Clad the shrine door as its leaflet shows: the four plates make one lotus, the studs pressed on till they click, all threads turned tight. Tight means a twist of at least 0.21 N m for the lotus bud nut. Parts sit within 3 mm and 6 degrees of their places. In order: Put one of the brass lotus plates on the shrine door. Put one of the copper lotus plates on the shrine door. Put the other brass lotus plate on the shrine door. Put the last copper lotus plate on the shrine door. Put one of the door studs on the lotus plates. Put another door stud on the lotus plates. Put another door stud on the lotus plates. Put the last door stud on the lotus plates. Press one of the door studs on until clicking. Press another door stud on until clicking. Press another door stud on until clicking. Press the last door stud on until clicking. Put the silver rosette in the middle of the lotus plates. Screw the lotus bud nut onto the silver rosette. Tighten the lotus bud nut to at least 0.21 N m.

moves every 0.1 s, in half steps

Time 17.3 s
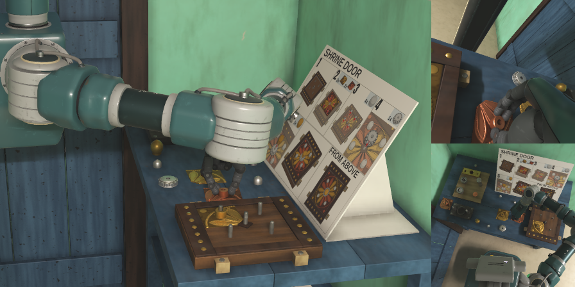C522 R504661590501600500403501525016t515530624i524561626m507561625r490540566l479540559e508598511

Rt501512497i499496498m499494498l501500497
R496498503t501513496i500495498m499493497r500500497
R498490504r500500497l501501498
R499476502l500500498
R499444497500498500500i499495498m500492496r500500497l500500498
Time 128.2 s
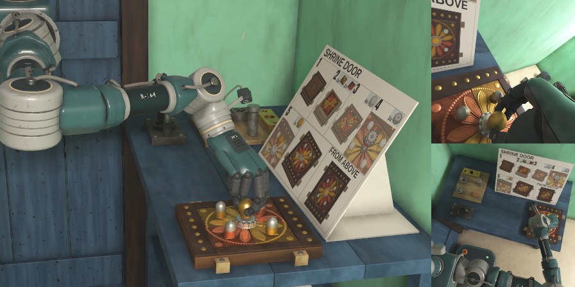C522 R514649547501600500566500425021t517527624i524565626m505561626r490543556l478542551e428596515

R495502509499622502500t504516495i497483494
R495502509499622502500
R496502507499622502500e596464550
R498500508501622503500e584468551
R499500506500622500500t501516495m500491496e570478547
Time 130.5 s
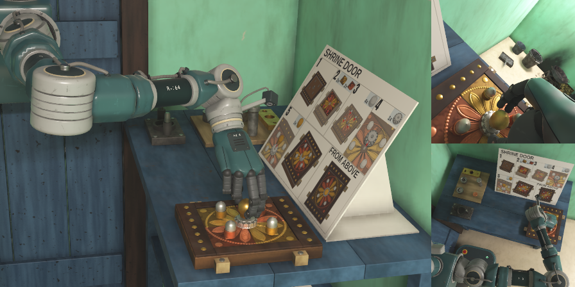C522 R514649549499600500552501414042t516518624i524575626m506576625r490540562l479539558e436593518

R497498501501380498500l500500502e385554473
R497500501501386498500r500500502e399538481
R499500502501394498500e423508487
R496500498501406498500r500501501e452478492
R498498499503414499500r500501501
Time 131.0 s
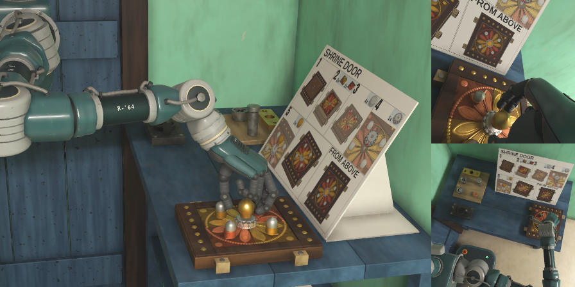C522 R514649549499600499600501496041t516518624i524575625m506575625r490539565l479539560e415597513

R498498499503416499500
R500496500503416499500
R500498500501416498500
R501498503500410500500
R499500502500404500500
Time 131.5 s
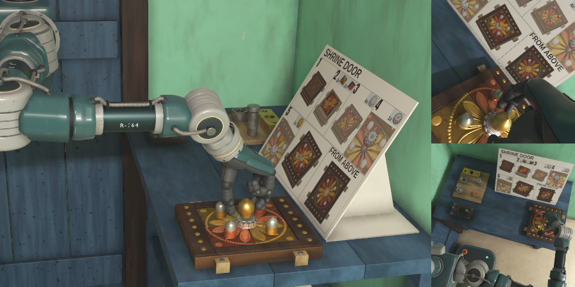C522 R514649548500600499575501566041t516518624i524575625m506575625r490540566l479539560e418596514

R499498502502398501500
R497498501500388500500
R498498504500380500500
R498500504500376500500e614478542
R496500503499376502500
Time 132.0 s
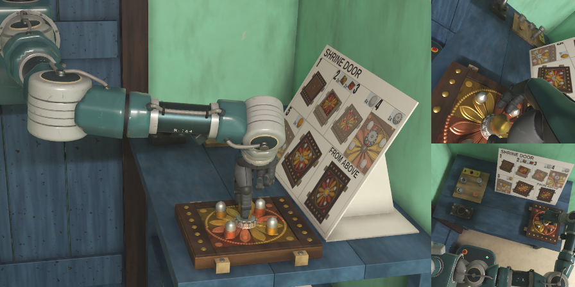C522 R514649549501600500485500599041t516518624i524575625m506575625r490540566l479539560e441593520

R495500502499376502500
R495500502497376501500
R497498501497376501500
R497498501496376503500
R497498501496376503500
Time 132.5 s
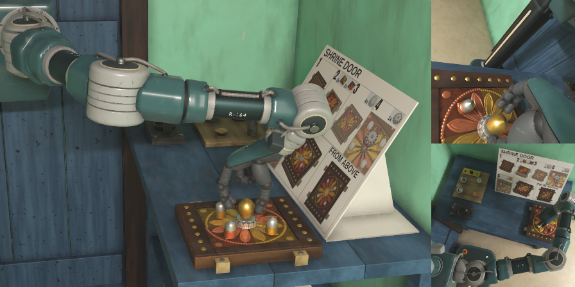C522 R514649549501600501405500532041t516518624i524575625m506575625r490540566l479539560e460591531

R497498501497394501500e528458524
R496496498496438500500
hold
hold
R499500502
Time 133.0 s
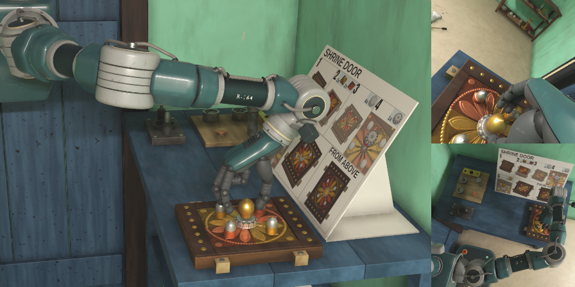C522 R514649548500600500401500484041t516518624i524575625m506575625r490540566l479539560e463586534

R498498504500500500500t499504500i500495500m500496500
hold
R497498501500502500500t500504500i500495500m500496500
Rt500504500i500494500m500496500
Ri500495500m500496500
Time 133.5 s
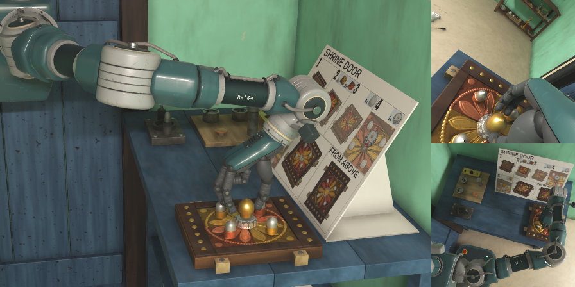C522 R514649548500600500401500484032t515522624i524569626m506570625r490540566l479539560e463586534

Rt500499500i500494500m500496500
R497500501500502500500t500498500i500494500m500496500
Ri500494500m500496500
Ri500499499m500496500
R498498504500502500500i499500499m500496500
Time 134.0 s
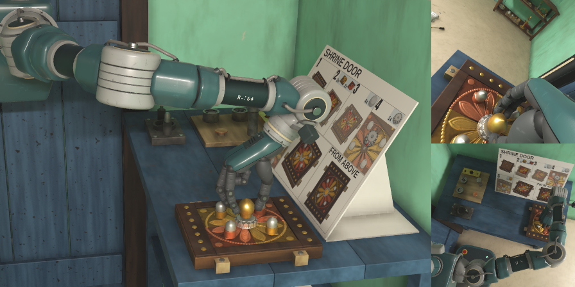C522 R514649548499600500401499485027t515521624i524562626m506564625r490540566l479539560e463586534

R498498504500520500500m500496500
R496498503499564497500m500496500
R497498501499602497500i500501500m500496500e483506486
R496498498500620500500m500496500
R497498501500624500500t501508499i500498500m500498499
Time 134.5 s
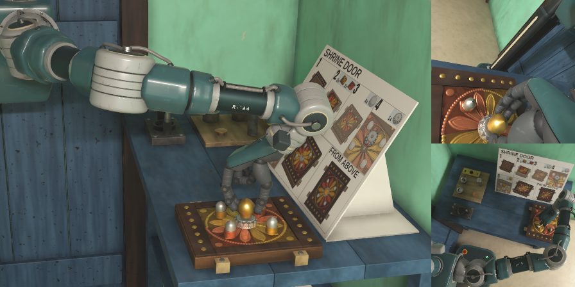C522 R514649549500600499411500545027t515521624i524564625m506561626r490540566l479539560e460587531

R497500501501624498500t502516497i499493498m500494496r500500497l500500498
R497500501501624498500t502523494i499490497m500490494l501500497
R496498500501624498500r500500497
R494498499501624498500t503521494i499491497m499488495r500500497l501501497
R494498499501624498500t504521495r500500497
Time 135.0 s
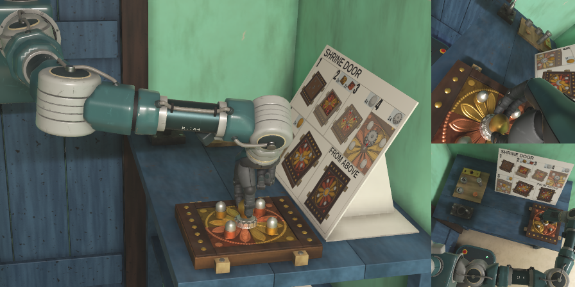C522 R515650549500600499499501600021t513525624i524561625m506562625r490540562l479540556e438593519

R493498501501620498500t505520495m499487495l500500498e393530471
R493498501501612498500m500486494r500500497l500500498
R493498501501604498500e424524488
R493498501500596500500
R492498502500588500500t506518495r500501498l500501498
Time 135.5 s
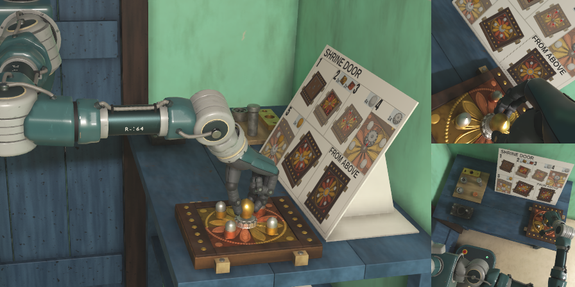C522 R515649548500600500582500557021t513526624i524562625m506563626r490540558l479540553e417598513

R492498502498586499500
R491498504498586499500e487502499
R491498504500588500500i497489496r499501499l500501499e504504500
R491498504500590500500
R491500504499596502500
